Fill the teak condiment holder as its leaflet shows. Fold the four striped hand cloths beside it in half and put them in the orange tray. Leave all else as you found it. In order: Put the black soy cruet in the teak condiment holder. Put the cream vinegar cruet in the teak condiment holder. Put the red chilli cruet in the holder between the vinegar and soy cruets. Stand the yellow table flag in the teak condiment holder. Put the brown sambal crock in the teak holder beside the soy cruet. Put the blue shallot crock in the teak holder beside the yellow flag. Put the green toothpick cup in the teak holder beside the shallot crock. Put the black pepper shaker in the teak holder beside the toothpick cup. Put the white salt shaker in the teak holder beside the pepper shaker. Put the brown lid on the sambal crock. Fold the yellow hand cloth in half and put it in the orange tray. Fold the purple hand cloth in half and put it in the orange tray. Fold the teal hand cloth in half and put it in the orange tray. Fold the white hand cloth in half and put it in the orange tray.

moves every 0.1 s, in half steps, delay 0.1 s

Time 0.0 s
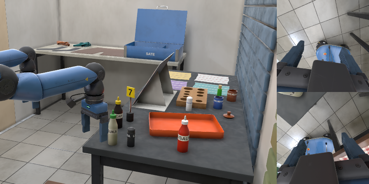C517 R469618494500600500571500429094e416553435 L383618570500600500571500429094e333557508

hold
B500502499
B499507498
B497514496
B495521494
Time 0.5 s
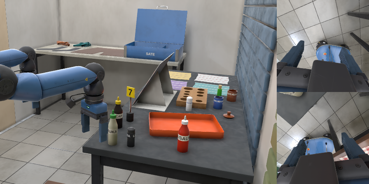C517 R468618495500600500571500429094e415553436 L383618571500600500570500429094e332557509

L494500502 B494528491
R494496502 B493534489
B492540488
B491544487
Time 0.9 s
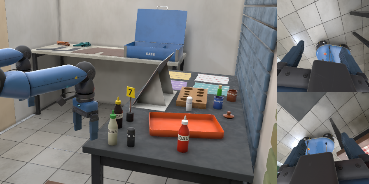C517 R459618498500600500568500427094e405553440 L376618576500600500568500427094e324557515

B491547485
B490550484
B490552484
B489553484
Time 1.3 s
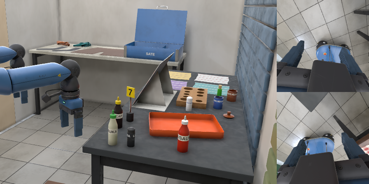C517 R444618505500600500565500424094e388553449 L364618587500600500565500424094e311558527

B489554483
B489554483
B490552484
B491549485
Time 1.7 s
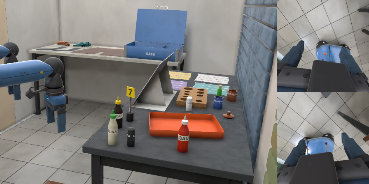C517 R427618512500600500561500421094e369553459 L352618598500600500561500421094e296558542

B491546486
B492542487
B492537488
B493532490
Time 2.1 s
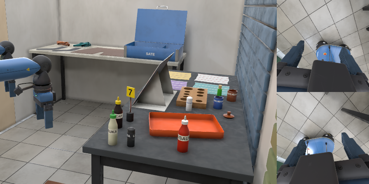C517 R414618520500600500558500418094e353553469 L343618609500600500557500418094e284558555

B495526492
B496519494
B497512496
B499506498
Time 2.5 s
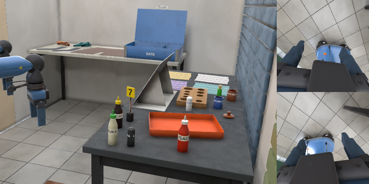C517 R407617524500600500556500417094e344553475 L338618615500600500556500417094e277557563

hold
hold
hold
hold
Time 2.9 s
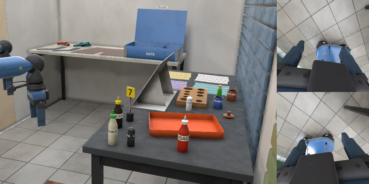C517 R408618523500600500555500417094e343553476 L339618614500600500555500417094e277558564

hold
hold
B501501499
B502504498
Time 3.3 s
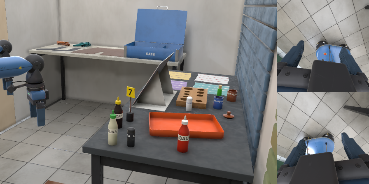C517 R407618524500600500555500417094e343553476 L338618615500600500555500417094e277558564

B504509496
B505513494
B507517492
B509520491
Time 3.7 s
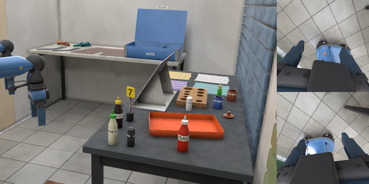C517 R407618526500600500554500416094e343553479 L340617618500600500554500416094e277558567

B511524490
B512528488
B514531485
B515534484
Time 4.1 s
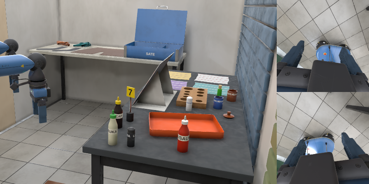C517 R407618533500600500551500414094e341553487 L342617627500600500551500414094e278558578

B516537483
B518541482
B520544480
B521546478
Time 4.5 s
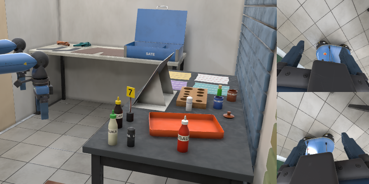C517 R406618543500600500546500411094e338553501 L347617641500600500546500411094e280558594

B522549477
B523552477
B524554475
B526556474
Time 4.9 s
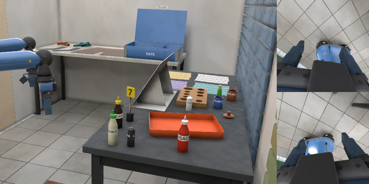C517 R407618556500600500540500408094e336553518 L355618658500600500540500408094e285558616

B527558473
B527560473
B528562472
B529563471
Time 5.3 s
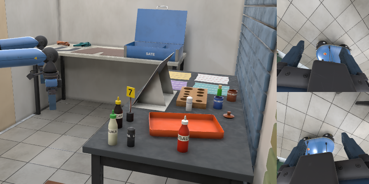C517 R409618572500600500532500405094e335553540 L366618677500600500532500405094e292558641

B530564470
B530565470
B530566469
B530567469
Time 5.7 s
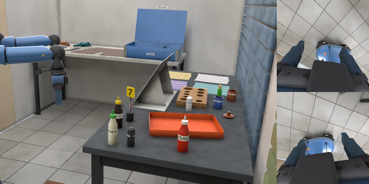C517 R413618588500600500523500403094e336553563 L379618698500600500523500403094e302558668

B530567469
B531567469
B531567469
B530567470
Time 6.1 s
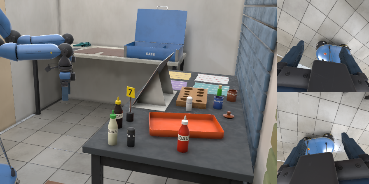C517 R418618605500600500514500401094e339553588 L395617717500600500513500401094e316558695

B530566470
B530565470
B530564470
B529563471
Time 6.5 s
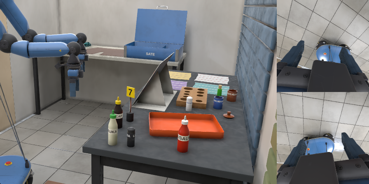C517 R425618622500600500504500400094e344553612 L413618735500600500504500400094e332558721

B528562472
B527560472
B526558473
B525556474
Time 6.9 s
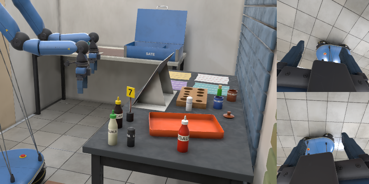C517 R432618636500600500495500400094e352553633 L431618750500600500495500400094e349558743

B524554475
B524552476
B522549478
B521547479
